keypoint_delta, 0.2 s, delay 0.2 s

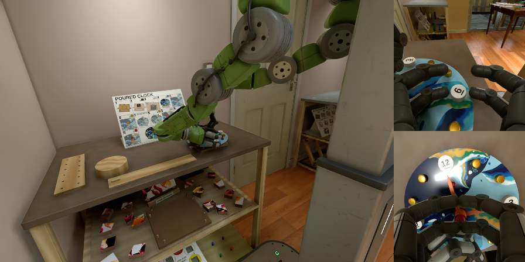R 24 304 845, -5 100 8, 96 3 27, 0, tips 18 -7 130, 18 6 130, -18 8 123, -18 -7 123. L 86 312 754, 91 29 30, 31 0 -95, 28, tips 18 22 130, 18 -22 131, -18 -22 131, -18 22 131. Base. Camera 1211, -2 34 94, 100 5 0

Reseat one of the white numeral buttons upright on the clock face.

R505525497505500503505499503t500502499i500497499m500496506r500503507 L497502500496501512501501493t500493500i500508500m500508500r500493500 B500500500
